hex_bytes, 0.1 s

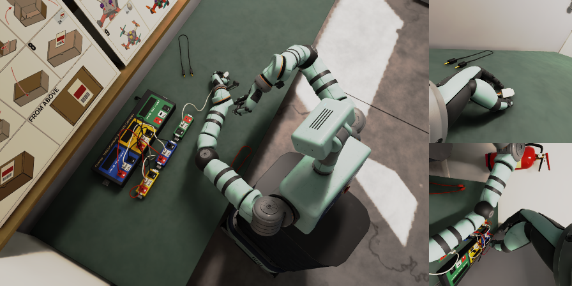R 155 1041 553, -63 76 15, -23 0 -97, 10, tips 12 24 105, 13 55 105, 5 36 62. L 150 1324 861, 52 56 65, 78 0 -62, 17, tips 14 -19 105, 13 -60 105, 5 -37 62. Base. Camera 1333, 7 93 37, 100 -8 0

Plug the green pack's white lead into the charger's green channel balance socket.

800800800800800800E00800800800800800800800800800800800800800800800DB08027D180080C81E801800800800800800800
